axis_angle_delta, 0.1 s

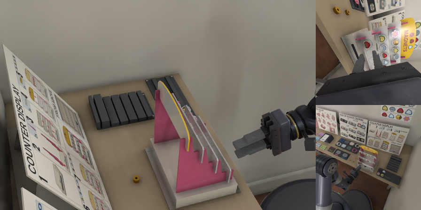R 494 69 76, 94 10 -31, 31 8 95, 26. Base. Camera 827 705 788, -15 -75 -65, -98 18 3

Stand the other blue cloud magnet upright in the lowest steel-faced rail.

position: -0.3 -2.8 0.5; rotation: -0.22 0.93 -0.29 9.6
